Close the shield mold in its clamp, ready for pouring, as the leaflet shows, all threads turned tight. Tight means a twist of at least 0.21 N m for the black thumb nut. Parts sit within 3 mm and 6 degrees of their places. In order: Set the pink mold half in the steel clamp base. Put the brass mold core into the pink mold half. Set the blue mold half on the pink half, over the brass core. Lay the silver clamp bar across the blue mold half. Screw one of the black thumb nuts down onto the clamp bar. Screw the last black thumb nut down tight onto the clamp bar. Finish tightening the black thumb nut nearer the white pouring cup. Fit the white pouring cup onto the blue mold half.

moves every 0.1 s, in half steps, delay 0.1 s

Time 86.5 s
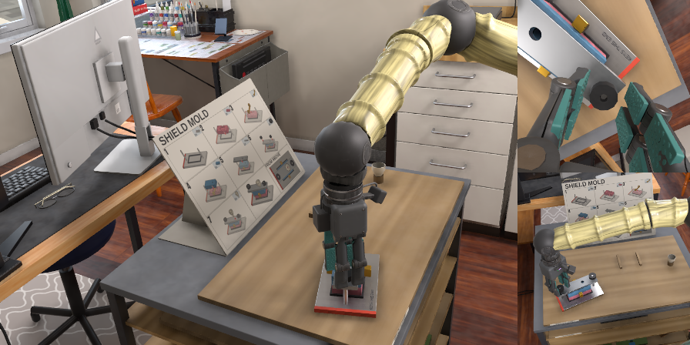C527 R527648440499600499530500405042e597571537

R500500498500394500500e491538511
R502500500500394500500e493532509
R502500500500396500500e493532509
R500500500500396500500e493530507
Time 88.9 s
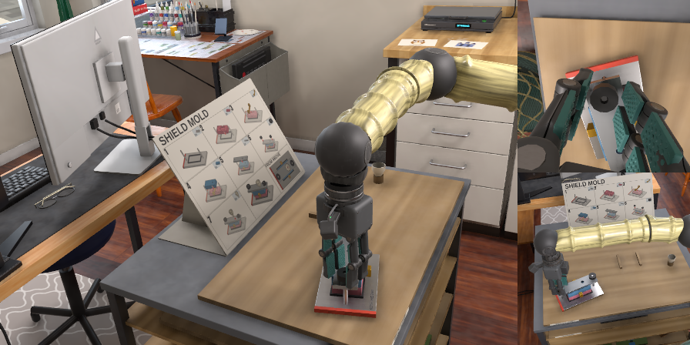C527 R528649440500600500432500573027e591597542

R502500500500590500500e502488500
R502500500500600500500e502488500
R502500498500602500500e502484498
R500500498500602500500e502480496
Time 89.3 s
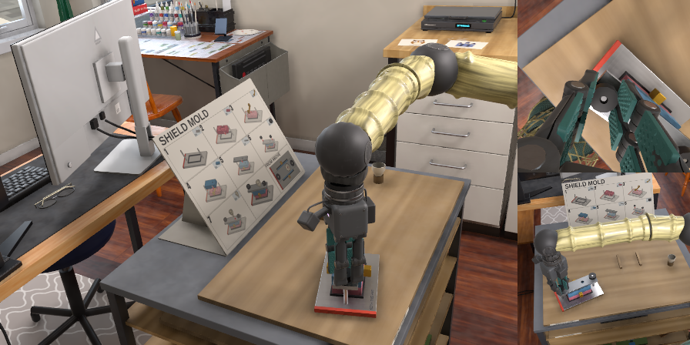C527 R528649440500600500492500600025e592595542

R500498498500600500500e502480496
R500498498500600500500e502482496
R500498498500602500500
R500498498500602500500e505474494
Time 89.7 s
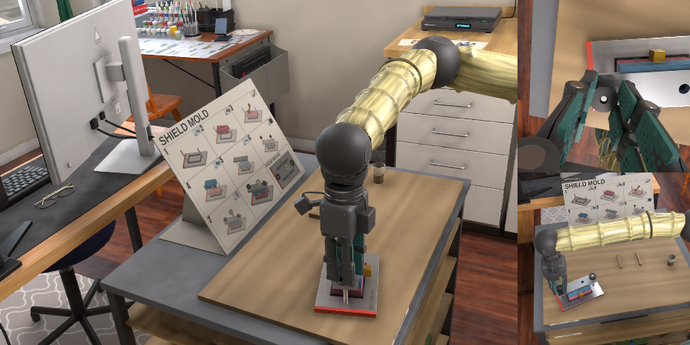C527 R528649440500600499563501578025e592591542

R500498498500604500500e503480494
R498498498500604500500
R498498498500604500500e505470490
R498498498500606500500e505472490
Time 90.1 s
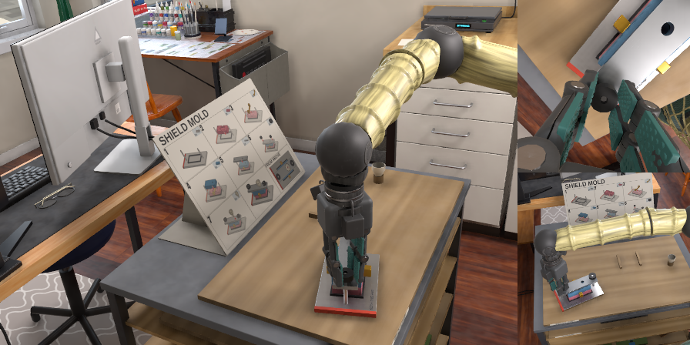C527 R527649440499600499599501511025e593585541

R498498498500606500500e505472490
R498498498500606500500e505470488
R498498498500606500500e507468489
R498498498500606500500
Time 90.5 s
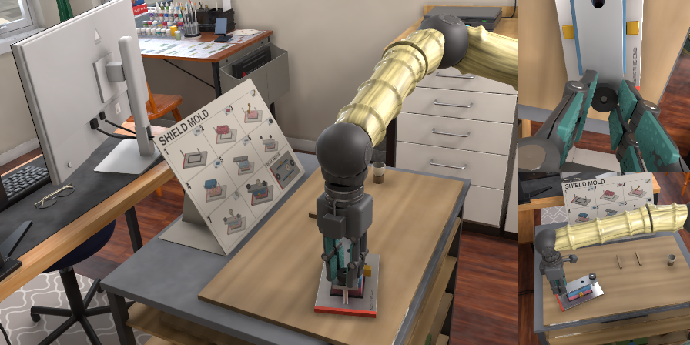C527 R527649440499600500577500437025e595579539

R498498498500608500500e509464487
R498498500500608500500
R498498500500606500500e510464483
R498500500500606500500
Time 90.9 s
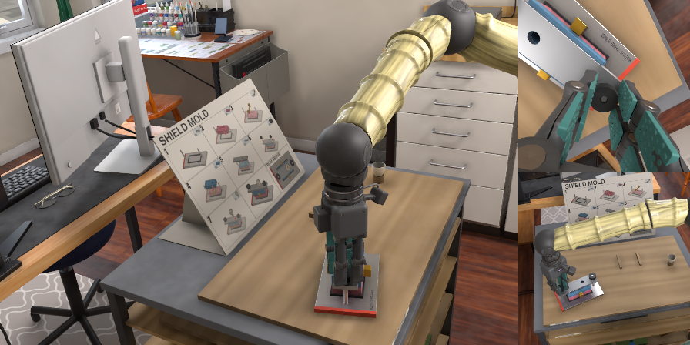C527 R527649440500600500508500400025e597571536

R498500500500606500500e512460479
R498500500500606500500e512460479
R498500500500606500500e514456475
R498500500502608500500e517454471
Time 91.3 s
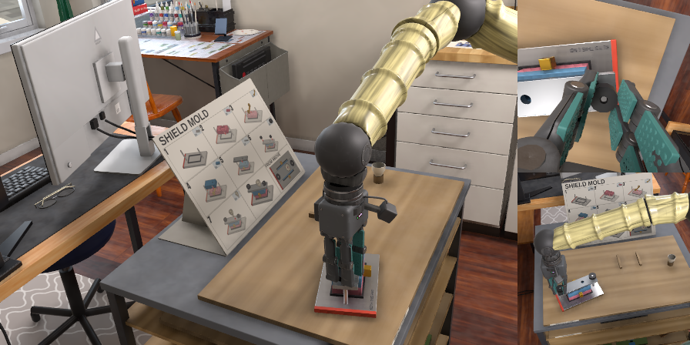C527 R527649440500600499434500425025e599562532

R498500500502610500500e517454467
R500500500502612500500e520450462
R500500500502610500500e522448456
R500500500502610500500e523450452
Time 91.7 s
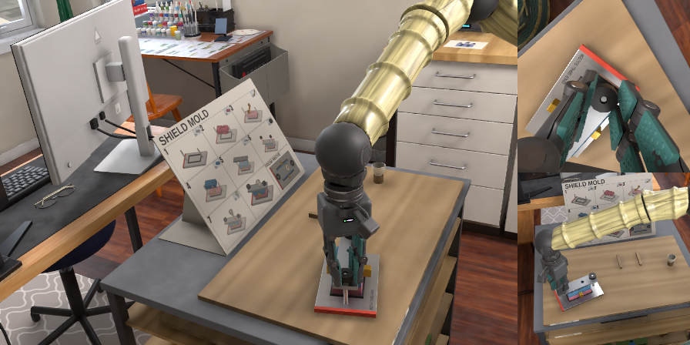C527 R527649440500600499400500498025e603552526

R500500500502586500500
R500500500502542500500
hold
hold
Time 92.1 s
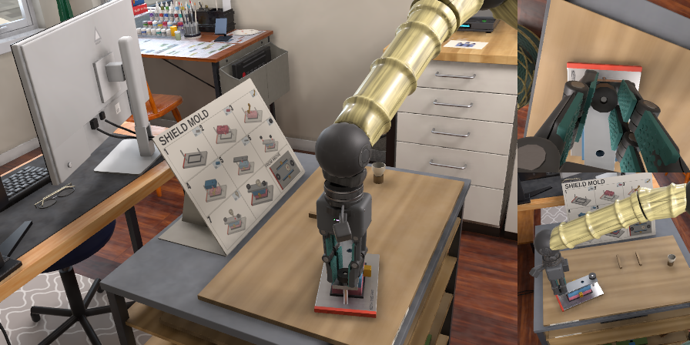C527 R527649440500600500411500545024e606544518

R500500500500482500517e493510509
R500500500500458500500
R500500500500428500500e485532531
R500500498500402500500e480546540
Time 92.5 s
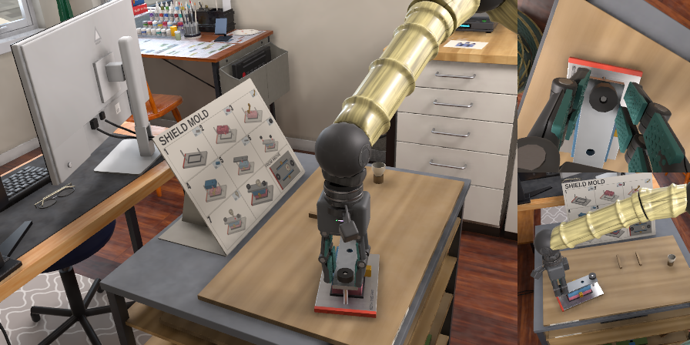C527 R527649440500600500403500526042e606546520

R498502500500392500500e478550540
R498500502500390500500e480548538
R500500500500388502500e483548535
R500500498500390500500e483548529
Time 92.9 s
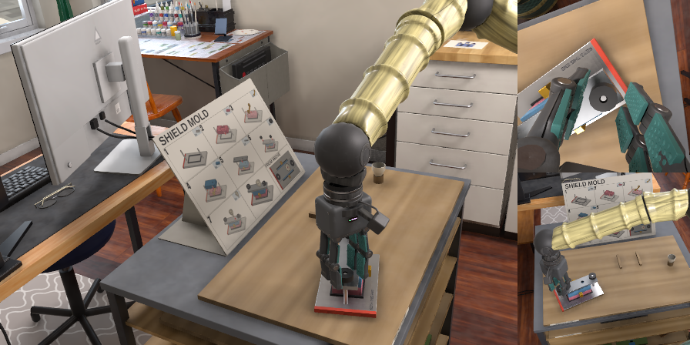C527 R527649440500600500415499447042e601556528

R500500500500392500500e484546525
R498500500500392500500e486544523
R500500498500394500500e486542517
R500500498500396500500e489538515
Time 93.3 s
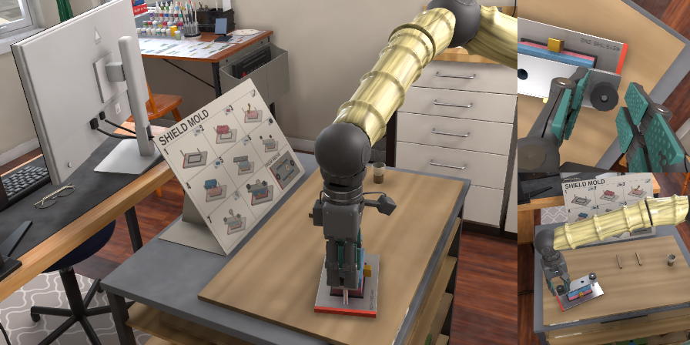C527 R527649440500600499480499402042e598566534

R500500498500394500500e489540515
R500500498500394500500e489540513
R500500498500394500500e491536511
R502500498500394500500e493530509
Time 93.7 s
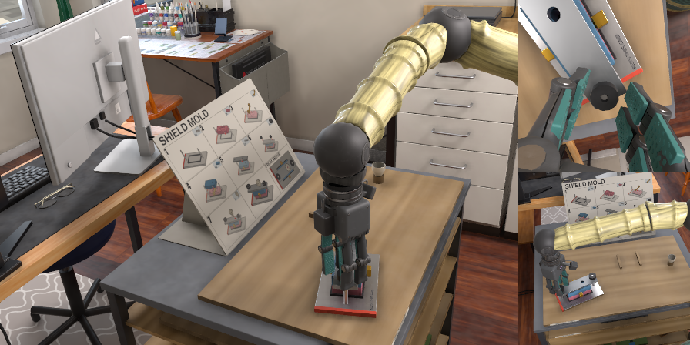C527 R527649440500600499556499417042e595575538

R502500498500394502500e493532509
R502500500500396500500e493532509
R500500500500394500500e491532505
R500500500500394500500e493528505
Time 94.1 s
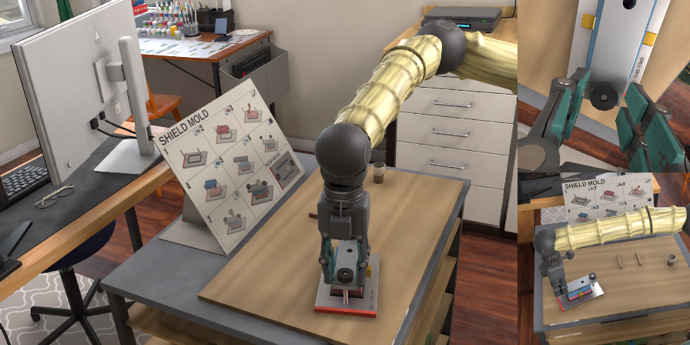C527 R527649440500600499598500482042e594582540

R502502500500394500500e494528503
R502500500500394502500e495526506
R502500500500396502500e495526506
R500500500500398500500e496522504
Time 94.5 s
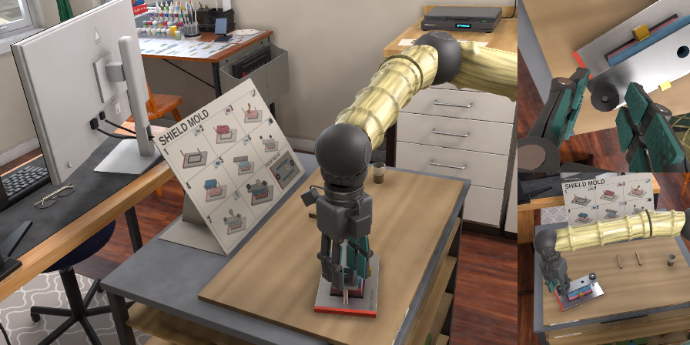C527 R527649440500600499581501558042e593588541

R500500502500398500500e496520502
R500500500500398500500e496522502
R502500502500400500500e496520502
R500500500500400500500e496518500
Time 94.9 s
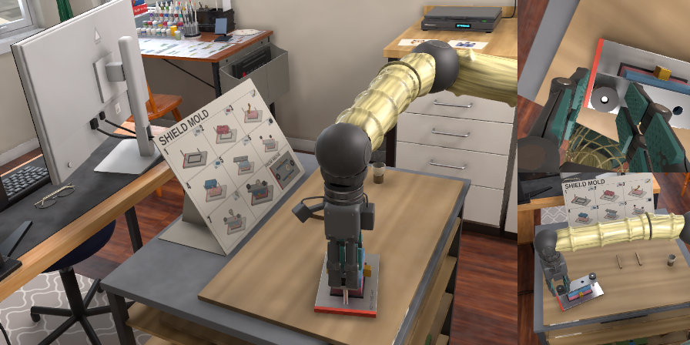C527 R527649440500600500518500598042e592593542

R500500500500398500500e498518502
R500500500500400500500e496516498
R500500502500400500500e496514498
R500500500500422500500
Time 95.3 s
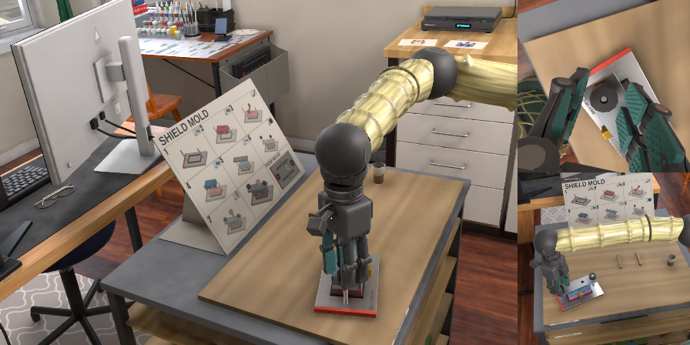C527 R527649440500600500445500584042e591597542

R500500500500462500500
hold
hold
R500500500500518500460e500506502
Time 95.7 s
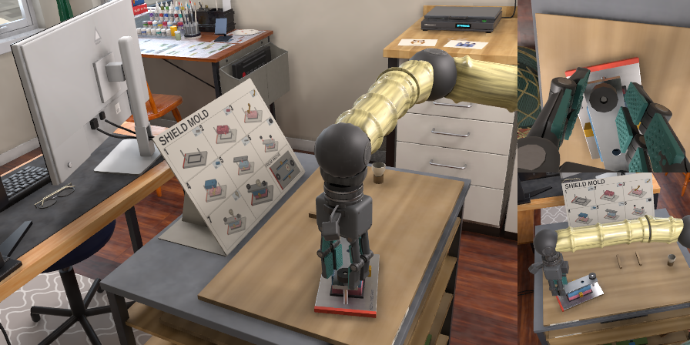C527 R527649440500600500425500566042e591598542

R502500500500540500460
R502500500500568500460e504490504
R502498500500590502472e502486500
R500498500502598500500e504484500
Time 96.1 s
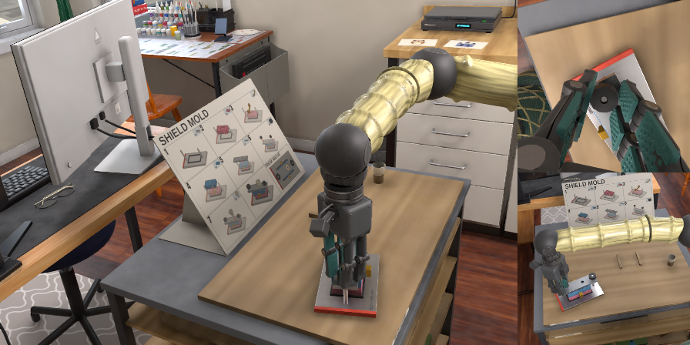C527 R528649440500600500455500589026e591597542

R502498500502600500500e502482496
R502498500500602500500
R502498498500602500500e504478498
R502498498500600500500e502480496
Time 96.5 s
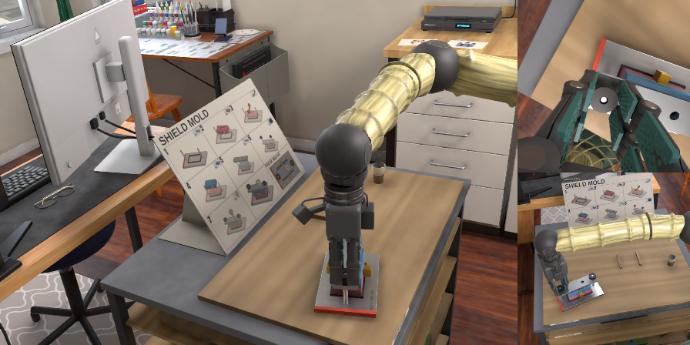C527 R527649440500600500529501596026e592593542

R500498498500600500500e502480496
R500498498500602500500e503478494
R500498498500604500500e503476492
R500498498500606500500e505474494
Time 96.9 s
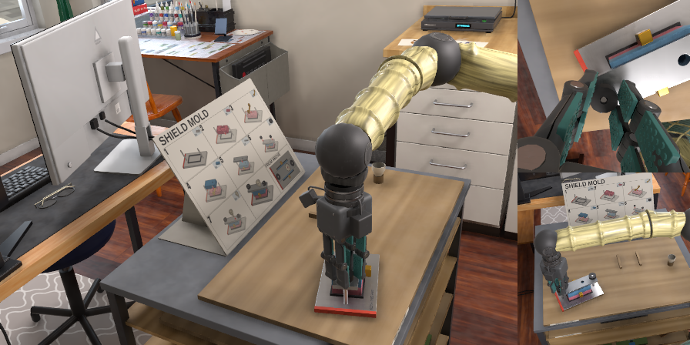C527 R527649440500600500587501549025e593589542

R498498498500606500500e505472492
R498498498500606500500e505472490
R498498498500606500500
R498498498500606500500e507468491
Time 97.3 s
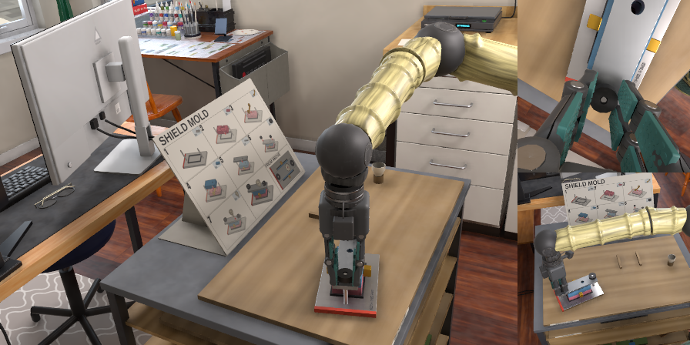C527 R527649440500600500596500471025e594583540

R498498498500606500500
R496498498500606500500e507468489
R496498498500606500500e507470489
R496498500500604500500e509466487
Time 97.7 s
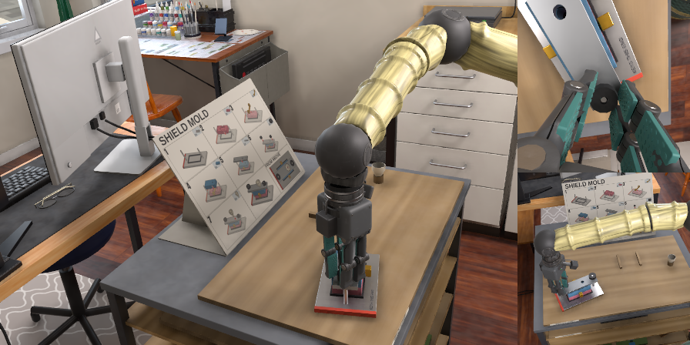C527 R527649440500600500546500411025e595576538

R496498500500606500500e509462485
R496498500500606502500e511460485
R498498500500606502500e512458481
R498498500502606500500e514456477
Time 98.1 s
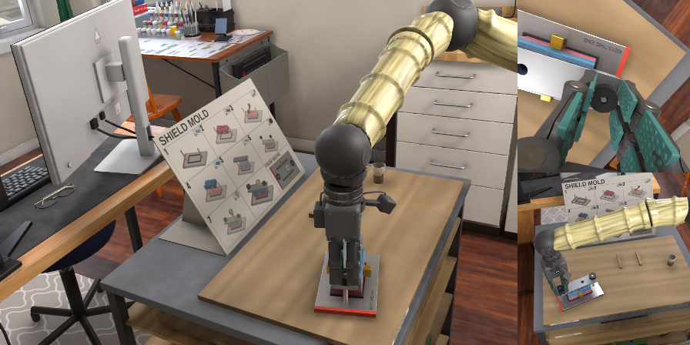C527 R527649440500600499469499405025e597568535

R498498500502608500500e515454473
R498500500502610500500
R498500500502610500500e517452467
R498500500502610500500e517454465
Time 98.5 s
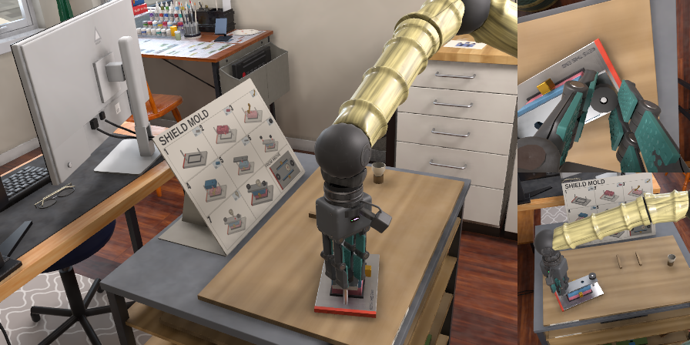C527 R527649440500600499410500457025e600559530

R500500500502610500500e520450462
R500500500502610500500e522450456
R500500500502586500500
R500498500502542500500
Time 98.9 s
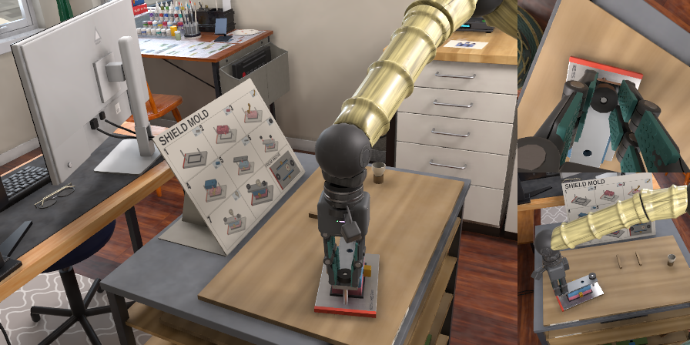C527 R527649440500600499407500536025e604549522

hold
hold
hold
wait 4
R500498500500496500517
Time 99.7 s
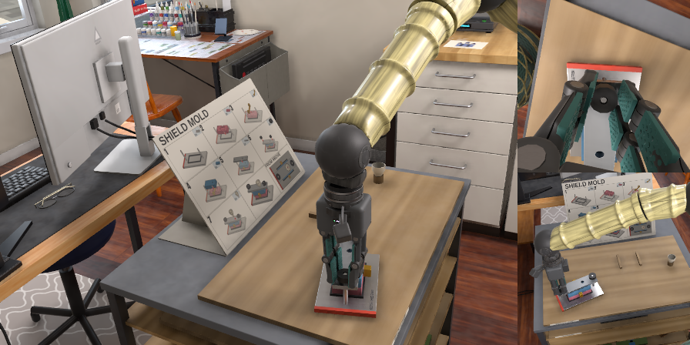C527 R527649440500600500411500545025e606546519

R500498500500482500500e495510510
R500500500500446500500e488526525
R500500500500410500500e481540536
R500502500500392500500e480548540
